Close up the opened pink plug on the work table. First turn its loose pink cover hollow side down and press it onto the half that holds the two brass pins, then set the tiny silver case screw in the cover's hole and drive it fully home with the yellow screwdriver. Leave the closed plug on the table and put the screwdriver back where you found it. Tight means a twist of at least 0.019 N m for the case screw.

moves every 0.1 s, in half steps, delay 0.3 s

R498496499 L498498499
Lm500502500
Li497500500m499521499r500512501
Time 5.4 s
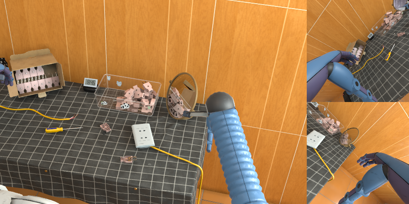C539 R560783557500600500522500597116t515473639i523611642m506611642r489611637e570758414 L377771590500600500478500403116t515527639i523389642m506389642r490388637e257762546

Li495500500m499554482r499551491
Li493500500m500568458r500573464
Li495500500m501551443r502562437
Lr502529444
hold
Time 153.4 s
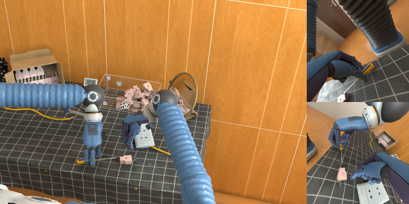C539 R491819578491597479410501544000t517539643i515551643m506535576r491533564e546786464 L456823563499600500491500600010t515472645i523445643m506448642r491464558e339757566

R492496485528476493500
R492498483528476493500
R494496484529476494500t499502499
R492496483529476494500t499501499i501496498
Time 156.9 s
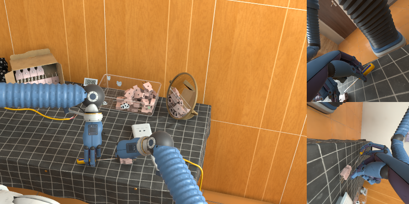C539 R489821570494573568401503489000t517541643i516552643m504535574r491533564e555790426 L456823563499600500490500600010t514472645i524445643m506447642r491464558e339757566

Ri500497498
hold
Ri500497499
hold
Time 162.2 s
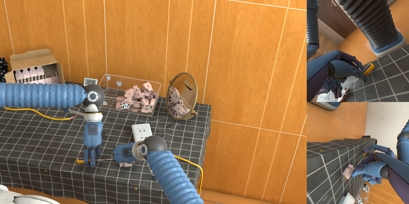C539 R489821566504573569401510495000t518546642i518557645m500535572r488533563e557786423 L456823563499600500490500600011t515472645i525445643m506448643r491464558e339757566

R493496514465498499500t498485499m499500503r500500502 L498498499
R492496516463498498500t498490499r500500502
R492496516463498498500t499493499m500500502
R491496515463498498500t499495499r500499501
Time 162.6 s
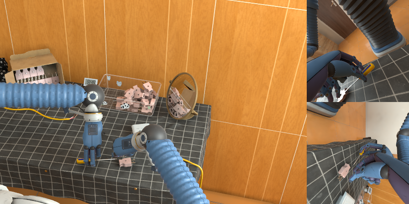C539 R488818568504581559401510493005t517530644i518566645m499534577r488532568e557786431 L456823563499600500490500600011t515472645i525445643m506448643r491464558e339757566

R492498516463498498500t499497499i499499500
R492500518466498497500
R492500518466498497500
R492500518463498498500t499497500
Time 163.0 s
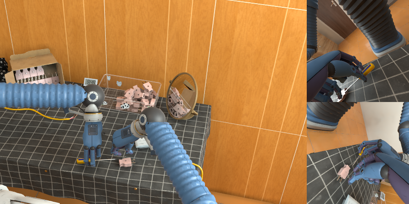C539 R487819570504593536401508489010t516525644i518567645m499534579r488532570e553786447 L456823563499600500491500600011t515472645i525445643m506448643r491464558e339757566

R491498515465498499500
R493498510478498499500t499498500
hold
hold
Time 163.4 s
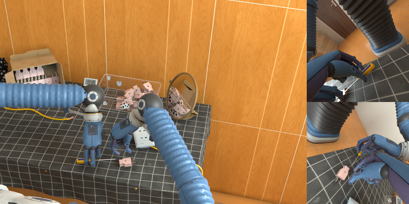C539 R486820573504599511401506486010t515525644i518568645m499533579r488531570e547786462 L456823563499600500490500600011t515472645i525445643m506448643r491464558e339757566

hold
L498496499
hold
hold
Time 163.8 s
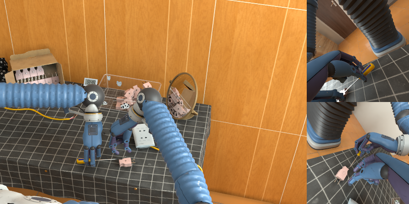C539 R485820574504600501401505484012t514523644i518568645m499533579r488531570e545785467 L456823563499600500491500600011t515472645i525445643m506448643r491464558e339757566

hold
Rm500500501
Ri499498500r499500500
hold
R501496498
hold
R499496497m501501501r501500500
Ri499498500
Lt505473497m500511494
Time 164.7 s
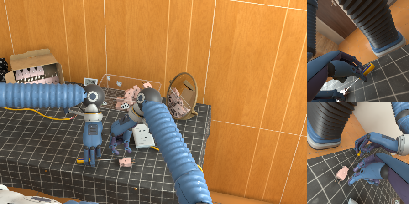C539 R485820574505600501401505484012t514523644i517568645m499533579r487531570e545785467 L456823563499600500490500600011t515472645i525445643m506448643r491464558e339757566

R498498499500492500500t501502500i499497499m501501502r501500500 L495496496
R500500500500478500500t500505500i499493498m501501499r501501498 L492498494
R499500502498466499500t500501500i499496499m501501502r501500500 L491498491
R499502502498462499500t500503500i499494499m501501499r501501498 L489498490500498500500e496498500
R499502502500464500500t500499500i500499501m499501501r500500501 L490498489
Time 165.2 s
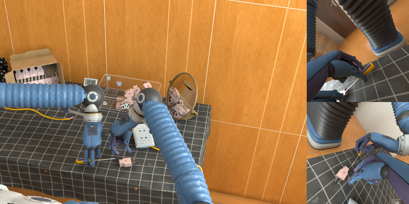C539 R486820574504600501402505480011t515524644i517568645m500533579r488531570e545785468 L455823563499600500491500600011t516472645i525445643m506448642r491464558e338757566

R500502500500466500500m499501502 L490496489
R500506500498474499500m499500503 L490498489
R499510502i500499501 L489496490
R497512501501498498500 L489496490500498500500
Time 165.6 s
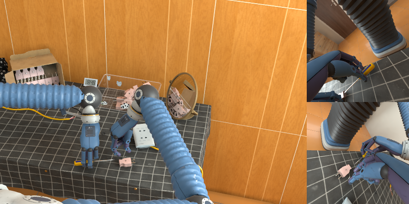C539 R486822574504600502411504455009t515526644i516567645m500534577r489532569e542784473 L454823561499600500490500599011t516472645i525445643m506448642r491464558e336757566

R498514499 L489498490
R499510497i499498500 L491498491
R499502497500500500500i499498500
R498496499
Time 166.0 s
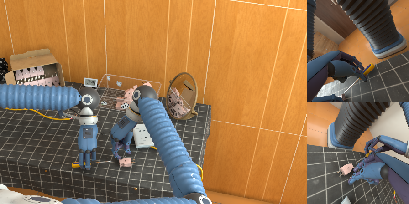C539 R486825575504600502415505448011t515526644i517570647m500533579r488532570e541784475 L452823559499600500489500599011t516472645i525445643m506448642r491464558e334757566

Ri498497500
Ri498496499r501500500 L498496499
Ri498494498 Lt503473497m499510495
Ri499492497
Ri500498500
hold
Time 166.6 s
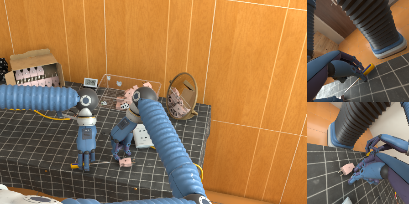C539 R486826574504600502415504448011t515525644i516570647m500533579r489532570e540785475 L451823558499600500489500599011t516472645i525445643m506448642r491464558e333758566

hold
Ri499499501
hold
Ri499497500
Ri499495498
Ri499493498
Ri499495499
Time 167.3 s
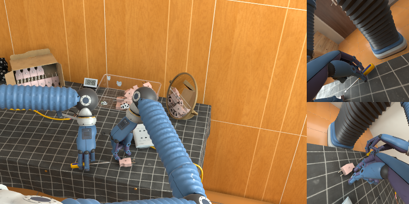C539 R486826574504600502415504448010t515525644i516569646m500533579r489532570e540785475 L451823559499600500489500599011t515472645i525445643m506448642r491464558e333758566

Ri500499501
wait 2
Ri499496499
Ri499494498
Ri499492497
Ri499498500m500501501
R498490499i499499500
R498480499i499498500
R498472499i499497499e505486509
R498470499e509478509
R499476497i500497499e507480508
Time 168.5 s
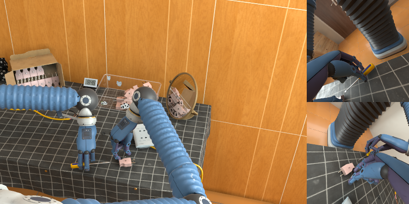C539 R486825574504600502415504448010t515525644i517568646m500533578r489532570e540785475 L451823558499600500489500599011t515472645i525445643m506448642r491464558e333758566

hold
R498494499
R498496499i500499501
hold
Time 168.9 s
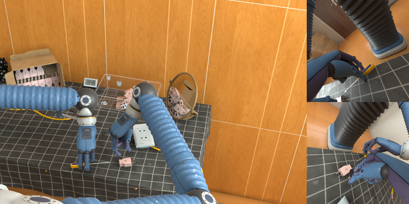C539 R486821574504600502415505448010t515525644i517567645m500533578r489532570e542781476 L451823559499600500489500599011t515472645i525445643m506448642r491464558e333758566

Rt500498500i499500500
Rt500494500i500502499
Rt500491500i500508501
Rt500489500i499510501
Rt500489499i499510501m500501501
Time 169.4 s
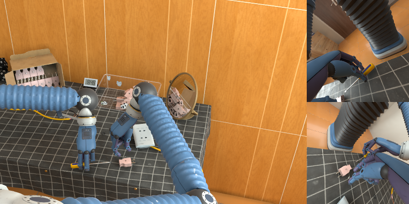C539 R486820574504600502415505448011t515525644i517569646m500533579r489532570e543780476 L451823558499600500489500599011t515472645i525445643m506448642r491464558e333758566

Rt500488499i499510500
Rt500488499i498510500
Rt500488499i498510500
Rt500489498i499510499
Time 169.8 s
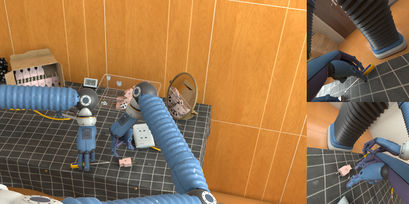C539 R486820574504600502415505448030t515512644i516580647m500534579r489532570e543780476 L451823558499600500489500599011t515472645i525445643m506448642r491464558e333758566

Rt500489498i500508500
Rt500489501i500509499
Rt501493501i500510498
Rt500488499i500509498
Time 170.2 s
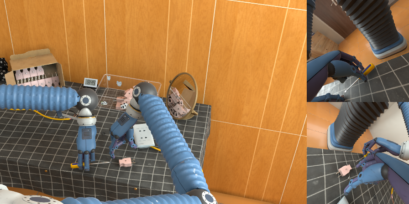C539 R486820574504600502415505448051t515498642i515593647m500534580r489532570e543780476 L451823558499600500489500599011t515472645i525445643m506448642r491464558e333758566

Rt500501498i500510498m501500501r501500500
Rt500509499i501502498 Lt502473497i495517493
Rt500514499i500496498
Rt500503499i500492499
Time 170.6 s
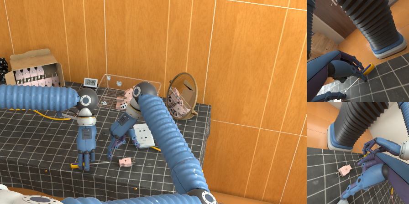C539 R486820574504600502415505448069t515486643i515605645m500534580r489532570e543780476 L451823558499600500489500599011t515472645i525445643m506448642r491464558e333758566

Rt500501499i500493499
Rt500502500i500492499
Ri500491500
Ri500490500
